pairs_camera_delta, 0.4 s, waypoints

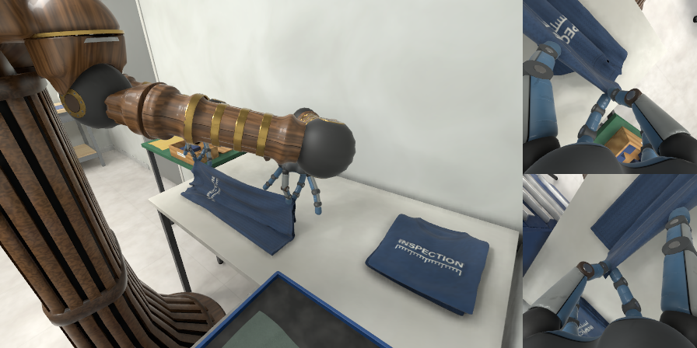R 108 90 938, -13 96 27, 69 -11 71, 0, tips 0 -9 180, 128 0 171, 1 10 180, -116 0 177. L -335 -83 1344, -13 95 27, -69 11 -71, 0, tips 0 7 180, 115 0 177, 1 -11 179, -116 0 177. Base. Camera 694, -8 -88 -47

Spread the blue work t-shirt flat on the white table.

R: position x=+16 y=+10 z=+23 rotation rx=+0.5 ry=+0.3 rz=-0.6 grip=+1 thumb thumb_x=+0 thumb_y=+27 thumb_z=-18 index index_x=+1 index_y=+0 index_z=-1 middle middle_x=+0 middle_y=-37 middle_z=-27 ring ring_x=+0 ring_y=+0 ring_z=+0 | L: position x=+17 y=+11 z=+23 rotation rx=+0.6 ry=+0.1 rz=-0.4 thumb thumb_x=+0 thumb_y=-26 thumb_z=-17 middle middle_x=-1 middle_y=+35 middle_z=-26 ring ring_x=+0 ring_y=+0 ring_z=+0
